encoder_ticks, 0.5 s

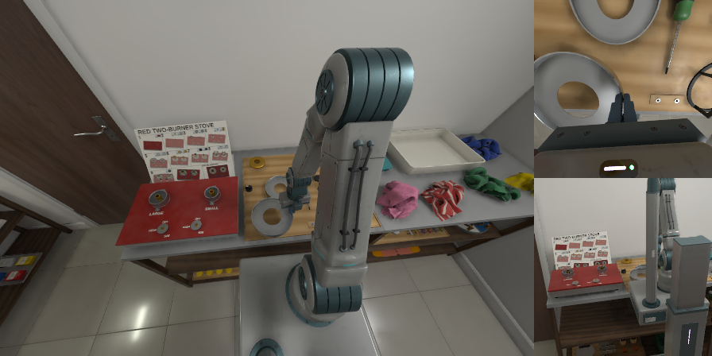R joints 2 21 3 144 -5 14 -2, 356 7 91, 0 0 -100, 14 -99 0, 3. Torso joints 554. Base. Camera -1 143 759, 63 -5 -78, -9 -100 0
2066,2291,2085,3690,1990,2213,2029,3,554,0,0,2048

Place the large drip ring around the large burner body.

1877,2254,2134,3553,1999,2390,2203,0,554,0,0,2048
